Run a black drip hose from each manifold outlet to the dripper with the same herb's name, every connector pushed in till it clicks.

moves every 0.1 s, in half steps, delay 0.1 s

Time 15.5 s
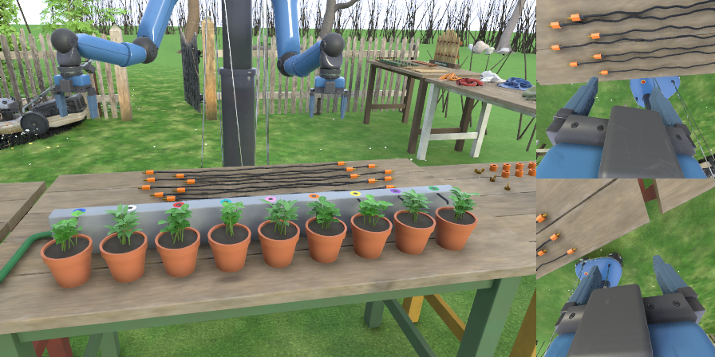C524 R346580549500600500400500509094e383533619 L552580562500600500400500509094e522545633

hold
R500504500 L500504500
R500518500e500518500 L500518500e500518500
R500534500e500536500 L500534500e500536500
R500546500e500544500 L500546500e499544502
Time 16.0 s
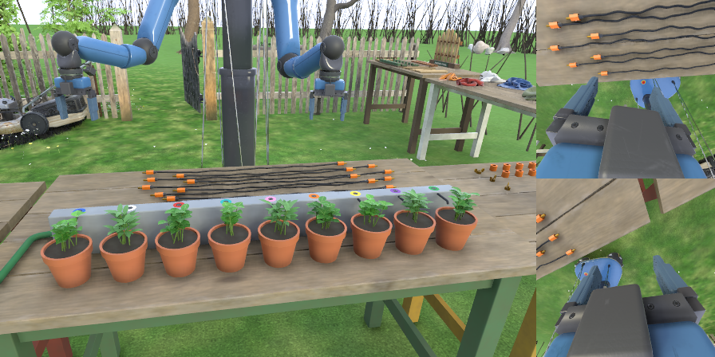C524 R346585549500600500400500509094e383537619 L552585563500600500400500509094e522549633

R500548500e499542502 L500548500e499542502
R500546500e499542502 L500546500e499540502
R499542502e500540500 L500542500e500540500
R499538502e500540500 L499538502e500540500
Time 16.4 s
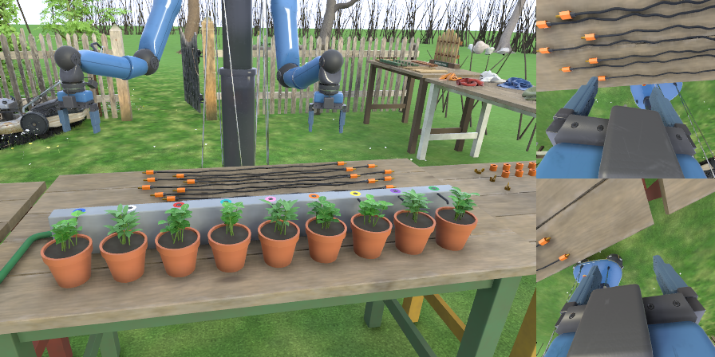C524 R346595549500600500400500509094e383546619 L552595562500600500400500509094e522558633

R500534500e500540500 L499534502e500540500
R500526500e501540498 L500526500e501540496
hold
hold
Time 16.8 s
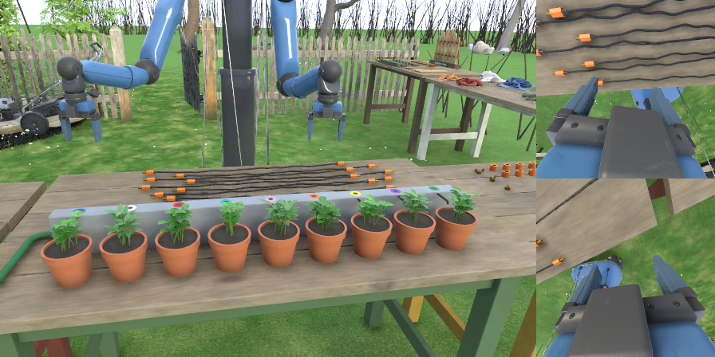C524 R346601549500600500400500509094e383554619 L552601562500600500400500509094e522566633

hold
R501502502
hold
hold
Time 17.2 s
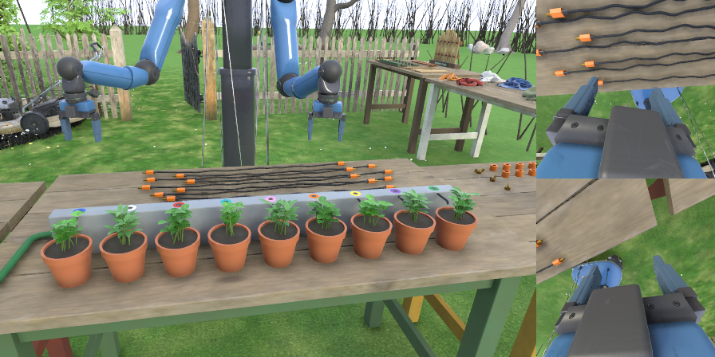C524 R346601549500600500400500509094e383554619 L552601562500600500400500509094e522565633

B503501502
B507502506
B513504510
B517506514
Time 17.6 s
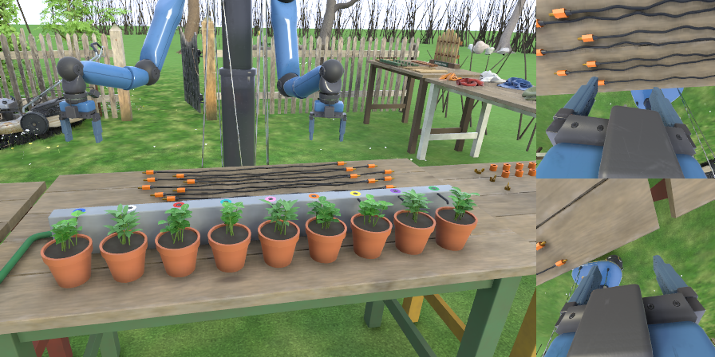C524 R349601545500600500400500507094e385554615 L554600562500600500400500507094e524565631

B522507517
B525508520
B529509523
B531510525
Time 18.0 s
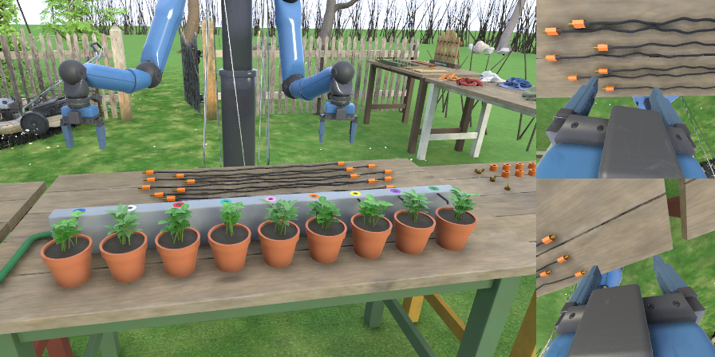C524 R360601526500600500400500501094e392554599 L564601556500600500400500501094e529565623

B532511526
B533511527
B534511528
B533511527
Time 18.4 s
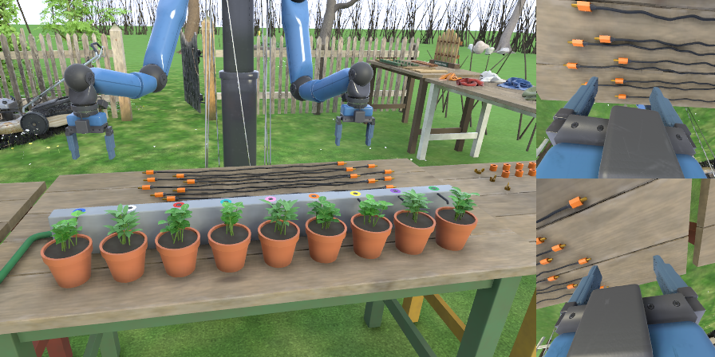C524 R374601506500600500400500494094e399554583 L576601550500600500400500494094e535565616

B531511525
B529510524
B527509522
B523507519
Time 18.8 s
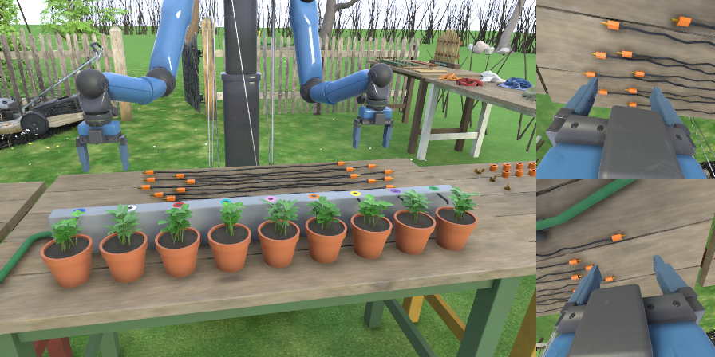C524 R394601483500600500401500485094e414553560 L591601545500600500401500485094e545565606

B519506516
B515505512
L498498503 B510503508
B505501504
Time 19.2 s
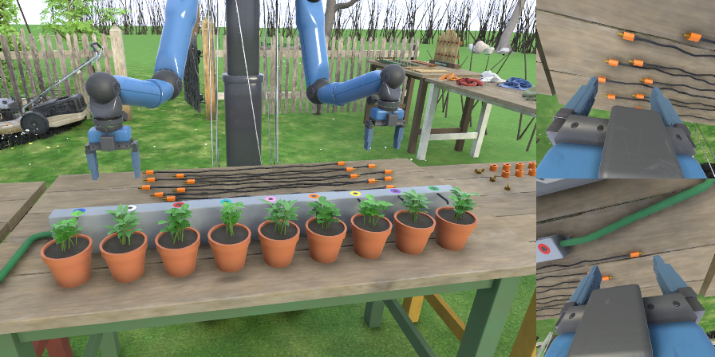C524 R403601473500600500402500481094e420553551 L598601542500600500402500481094e550565603

hold
hold
hold
hold
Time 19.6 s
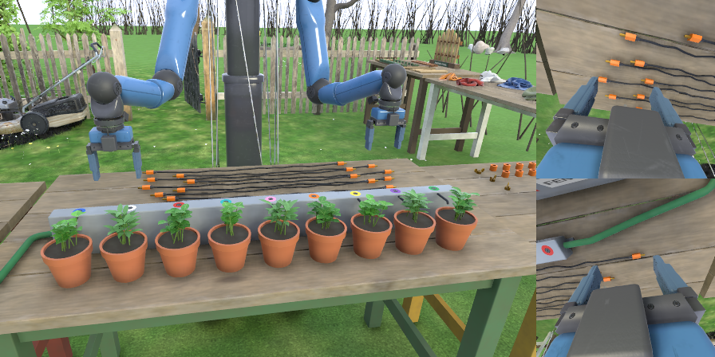C524 R403601474500600500402500481094e420554551 L597601543500600500402500481094e550565603

hold
hold
E490501
E466502
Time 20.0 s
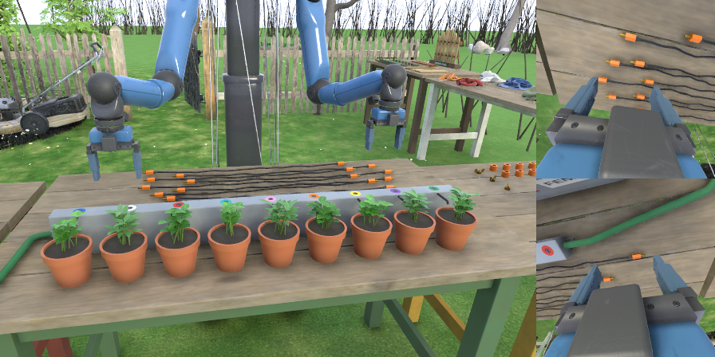C524 R404601473500600500402500481094e420554551 L598601543500600500402500481094e550565602

E439503
E424503
E432503
E457502
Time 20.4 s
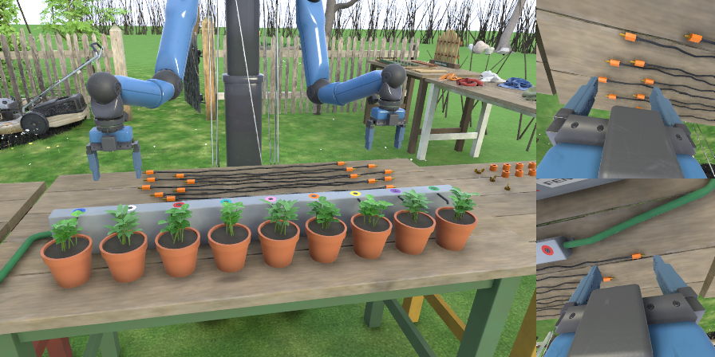C524 R403601473500600500402500481094e420554551 L598601543500600500402500481094e550565602

hold
hold
hold
hold
hold
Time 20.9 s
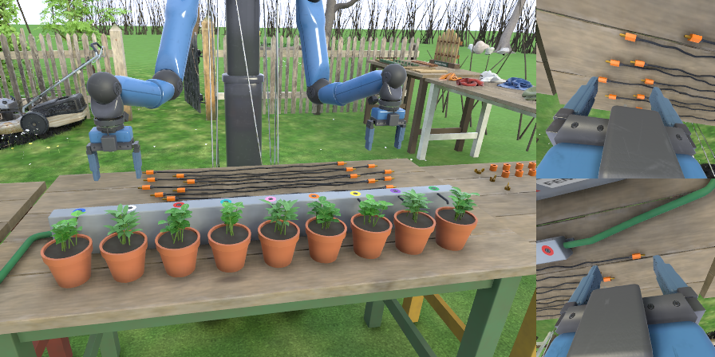C524 R403601473500600500402500481094e420554551 L598601543500600500402500481094e550565602

hold
R502502502502494502460 L494500497502506498460
R501504506505488507460 L487502491503512494460
R502504509508482510460 L482504486502516488460
R504506509508476512500 L479506484501522484500
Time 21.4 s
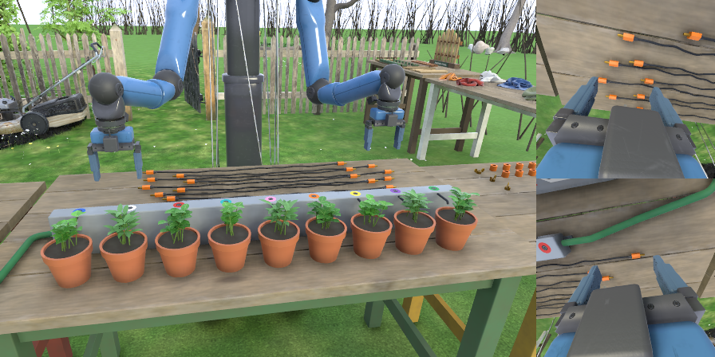C524 R404601474497600502403498477094e421554551 L596601542502600501401502486094e549566602

R504508511509472514500 L475506481503526484460
R504508513511470516460 L474506479505526485460
R504508511511470516460 L471506480511526488463
R504508511511470516472 L471506480516526489500
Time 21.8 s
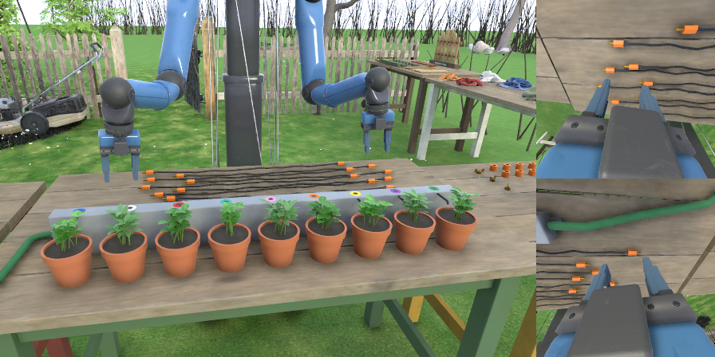C524 R405603477484598508412490454045e425554551 L590603537516599503401515507039e545566603

R506508511511470516500 L473506480516528491500
R504508511511470516500 L471506480516528491500
R504508511509470516500 L471506480516526491500
R506508511509470516500 L471504480514526491500
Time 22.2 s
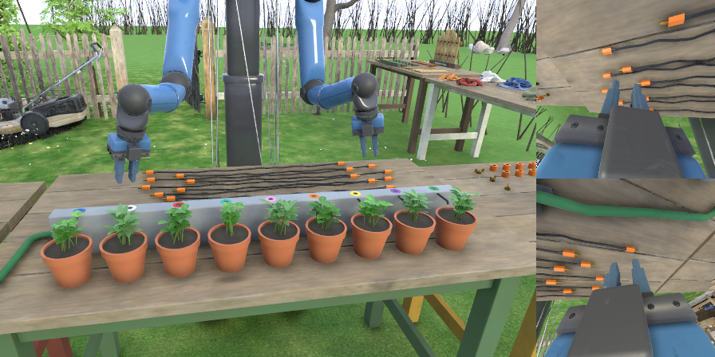C524 R405605479470595511427484434025e428555553 L584604533525596512407520530024e543565599

R504508511511470516500 L471504480514526491500
R504506509511468514500 L470506478514526491500
R506508509511470514500 L470506478516526491500
R506508509511470516500 L472506478516526491500
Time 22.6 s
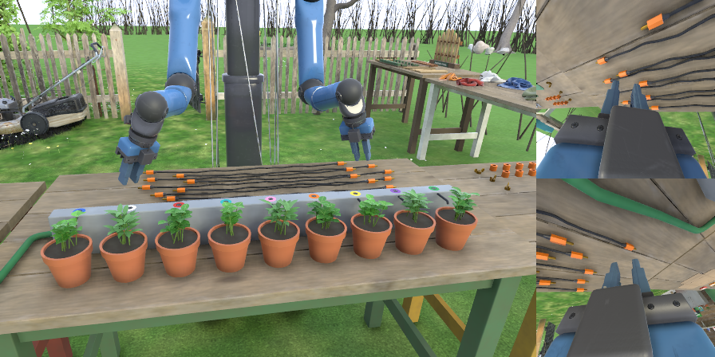C524 R407607481456589510447483417025e432557556 L577605528535592516417523551024e541565595

R504508509511470516500 L472504478516526491500
R504508509509470516500 L472504478516526491500
R505510507509470516500 L470504478516526491500
R501510504511470516500 L470504478516526491500
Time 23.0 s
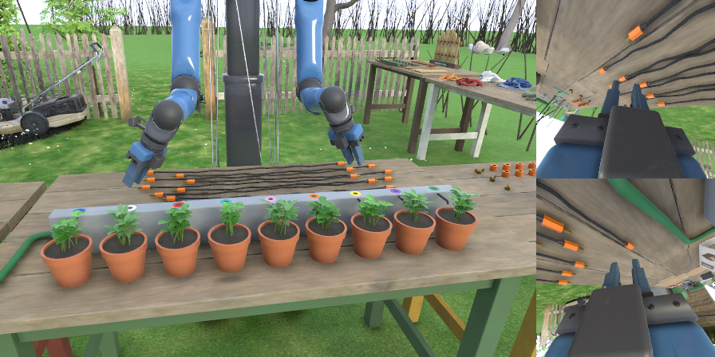C524 R408609483444582505470485406025e434559560 L571607523545587520431520569024e538563590

R500512502511470516500 L472506478516524489500
R500512500511470516500 L472504478516524489500
R500514500511470514500 L470504478516524491500
R498514500509470514500 L470504476516524491500
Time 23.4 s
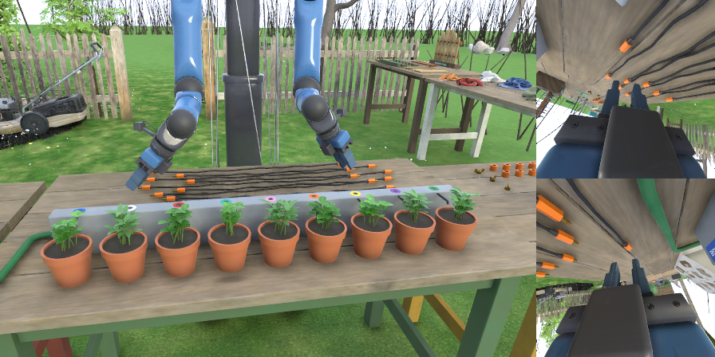C524 R408611483434575498491490401025e435561563 L565608519555581521445516582024e535562586

R498514500509470516500 L472508478516526491500
R500516500509472514500 L474512479516528491500
R500516500506482509500 L479520482516528489500
R502516500503492505500 L483528482516528491500
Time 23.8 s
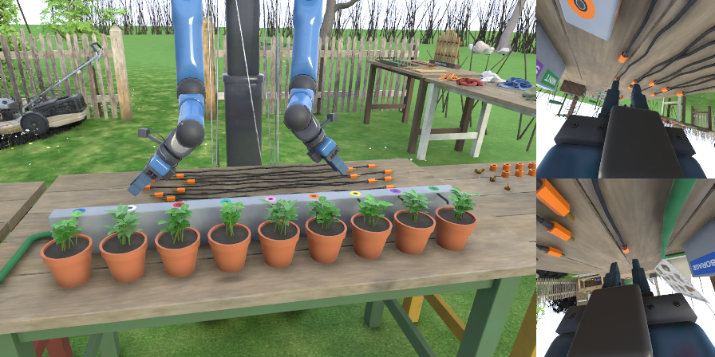C524 R408615483427568488516499401025e436562568 L558610513566573518466507594024e530559580

R502518500 L485534485514524492500
R500518500 L488536487509518494500
R500514500 L491532492505510497500
R500510500 L496526499500504500500
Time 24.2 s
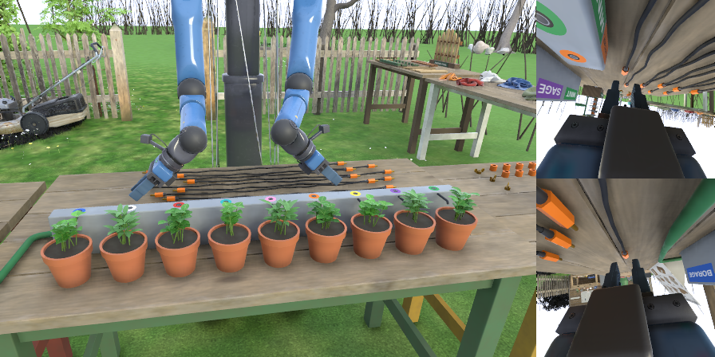C524 R408619483427567487518500402025e436562567 L555618510573567514482500598024e527557577

R500506502 L498514500
R500502502 L498506500
hold
L500500500
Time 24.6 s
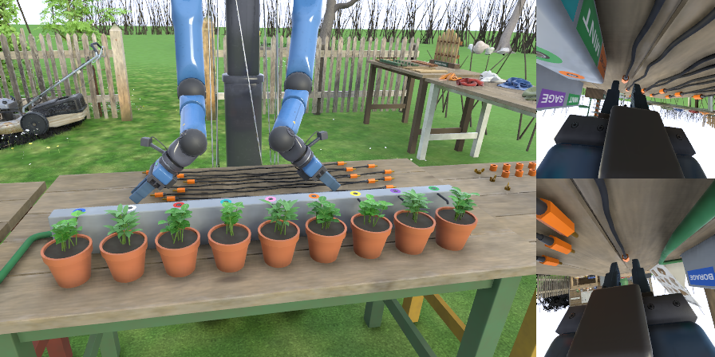C524 R408621483427567487518500402025e436562567 L554621509573567513483500599024e527557576

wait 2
R474506497 L526508505
R451514492 L549516510
R451520492498500500500 L549522510
R463522493 L537522507
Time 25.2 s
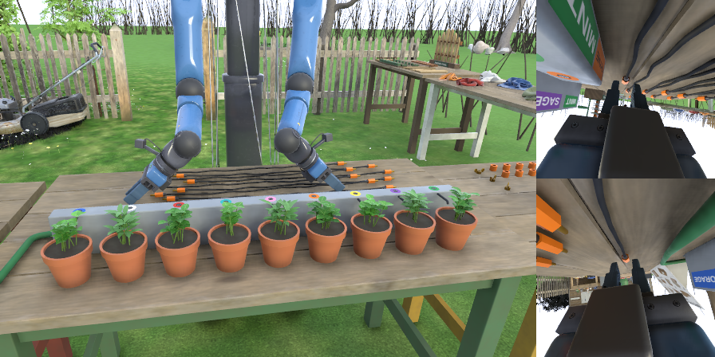C524 R401623482427567487518500402025e434562566 L561623511573567513483500598024e530558578

R474522495 L525522507
R484518497 L515520505
R494512501 L506512501
R498506502 L502506498
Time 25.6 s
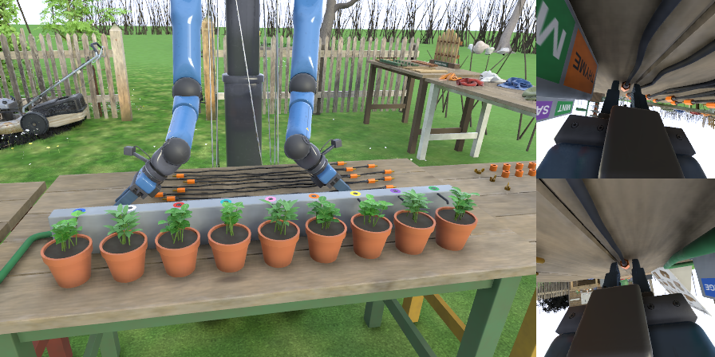C524 R396627481427567486518499402025e433561564 L566628512573567513483500598024e532558577

hold
hold
hold
R500502500502500500476 L502506500500500500476
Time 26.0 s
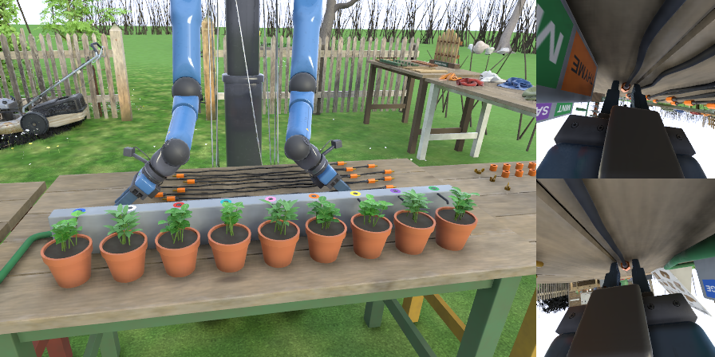C524 R396627481427567486518499402024e433561564 L566628512573567513483500598024e532557577

hold
hold
hold
hold
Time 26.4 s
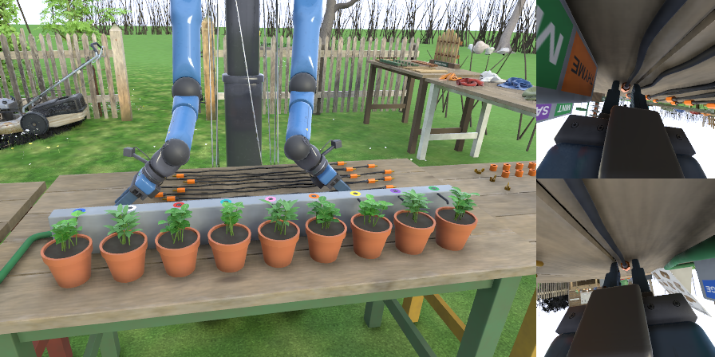C524 R396628482427567487518500402013e433561564 L566628512573567513483500598013e531558577

L502506498
hold
hold
R501482496497504495500 L502486498495498503500
R501460496496506491500 L501464496493494507500
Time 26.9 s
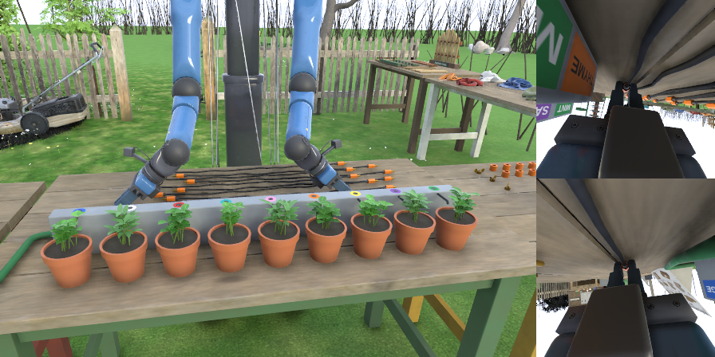C524 R396627482427567487518500402013e433561565 L566627512573567513482500598012e532558579

R501442496492510486500 L501444496487490512500
R500432498487516481500 L500432498481486515500
R502426500486518477500 L498424500477482516500
R502426500487520475500 L496424499474482517500
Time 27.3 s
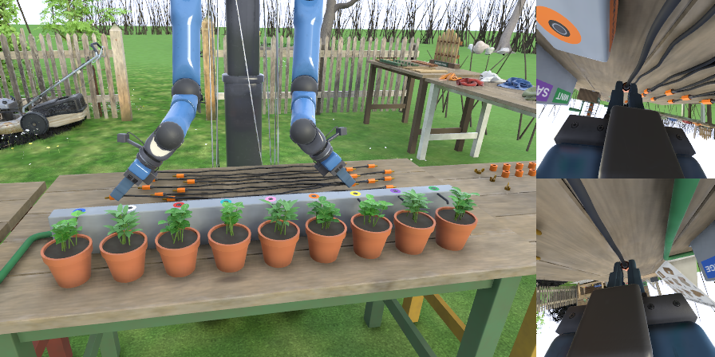C524 R396614480435575488508490401013e431563568 L566614511565575510473510596012e534561585

R500426498487520475500 L499424496474484519500
R501426496487520475500 L499426496474484519500
R503424496485520473500 L497426495474482517500
R502426498485520473500 L495426495476480518500
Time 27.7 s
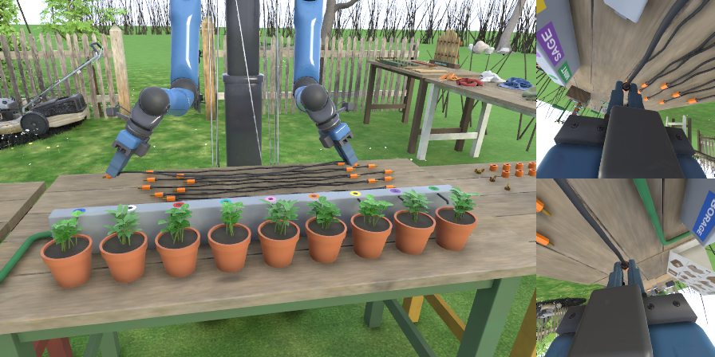C524 R397597480449585487490480403013e429562566 L565597510552585501459524588012e536563588

R502430498487520475500 L496428491476480520500
R502436498487520475500 L497436483476482520500
R504452499485520475500 L499452465478482520500
R508468502485520473500 L499468445478480520500
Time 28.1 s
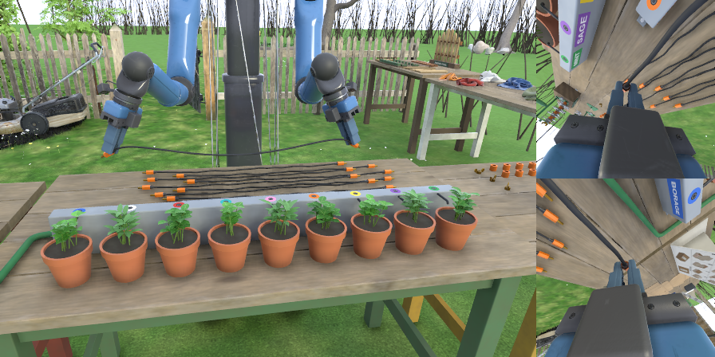C524 R397582480465592483470472409013e426560562 L565582507539591491442532575012e538561584

R508480502487520473500 L499480431477480522500
R510486502487518475500 L499486422477480522500
R512488502485518475500 L497488420478480520500
R516490503485520473500 L493488421477480522500
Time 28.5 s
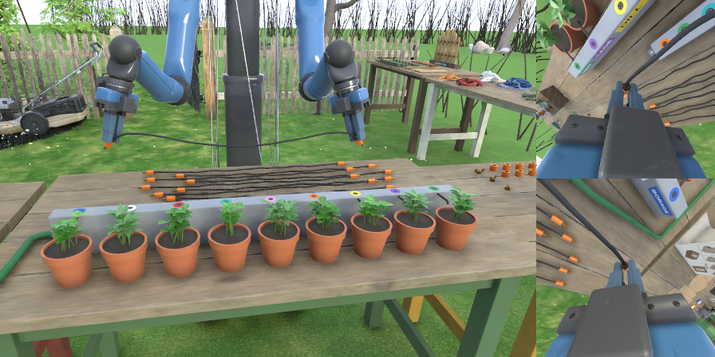C524 R400578480481595477451471418013e423560563 L564578491526595481426532559012e541555573

R529492506485520473500 L477490430479480522500
R547494507485520473500 L455492438480480520500
R572496506485520473500 L426496451480480520500
R592500508487518475500 L404500461480482520500
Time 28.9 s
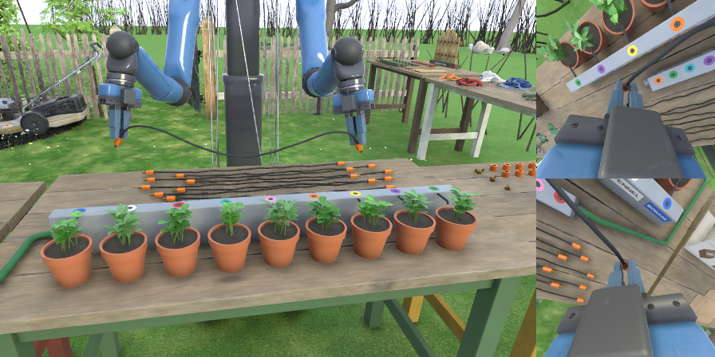C524 R408576481497594467433474430013e424563568 L557576476515594469413527541012e540552567

R600506509487518475500 L396504467480482519500
R602512512485518475500 L396506471480482519500
R600522518485518475500 L399510472478482518500
R598532521487518475500 L402514471478482518500
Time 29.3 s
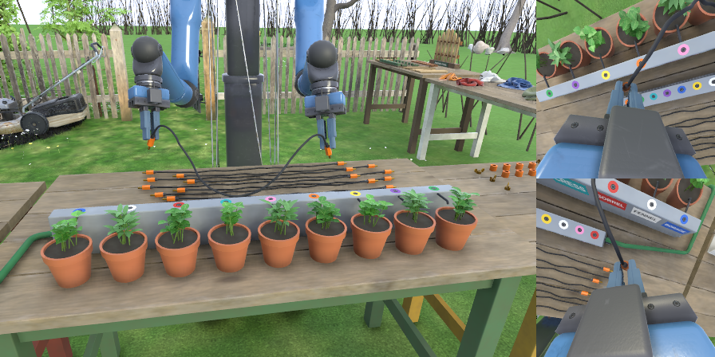C524 R430578483509590456420481444013e430566580 L534577468507590456405519525012e533553569

R598538521487516475500 L404518471478484518500
R594542520487516475500 L408520472478484518500
R582554516485518475500 L418524470478482518500
R570570508486518477500 L433528468478482518500
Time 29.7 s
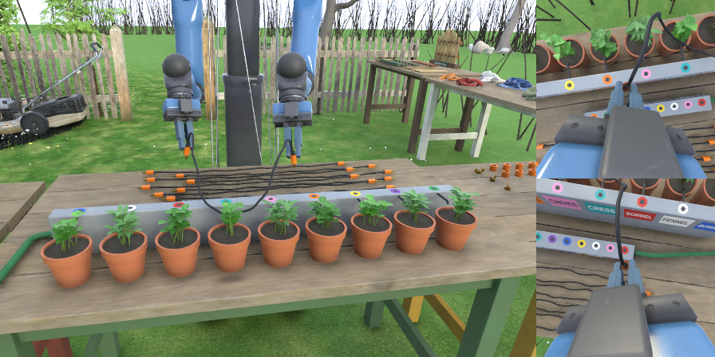C524 R452587488518582446410492457013e431568596 L513582462502582443401508509012e526554571

R548584493489512482500 L457536471483486513500
R531590479492508488500 L479542473488492508500
R518572463 L492538476
R512546449 L499532484
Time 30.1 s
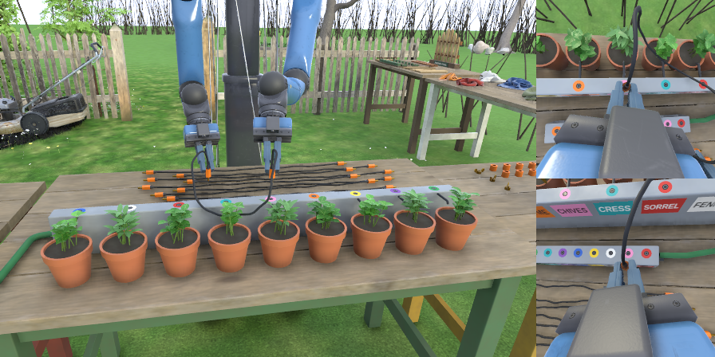C524 R461603486523576439406500465013e430568600 L504589456500576434400500500012e524553571

R508524457 L502522490
R506512471 L503512494
R501504484 L500504498
hold
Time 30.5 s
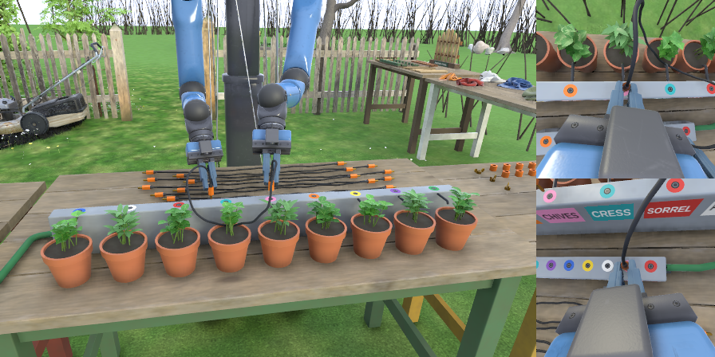C524 R463611477523575438406500466013e432568591 L504594453500575434400500500012e524552569

R500498500
R500500500
hold
hold
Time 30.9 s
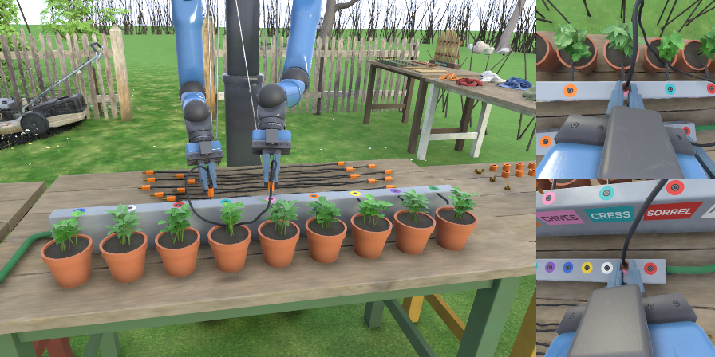C524 R463611476522575438406500466013e432568591 L504594453500575434400500500012e524552569

R500504500498500498500 L502504500500500502500
R498508500 L502510500
R498510500 L500510500
R500510500498500500500 L498508500
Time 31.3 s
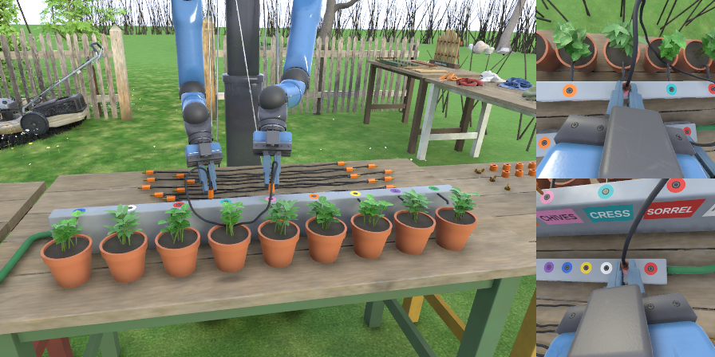C524 R463612476523575438406500465013e432568591 L504596453500575434400499500012e524552569

R500510500 L500510500
R500514500 L500514500
R500526500504500501500 L502528500502500500500
R498542502508500502500 L504546501508500500500
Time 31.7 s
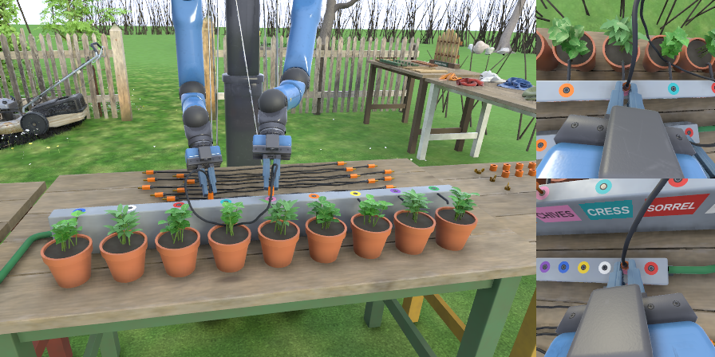C524 R463614476524574437406500465013e432568591 L504598453499575434400499500012e524552569

R496556501514500503500 L506564503515500499500
R495566503517500505500 L507576504516498499500
R495566503 L507578505518498500500
R495554503 L507562505
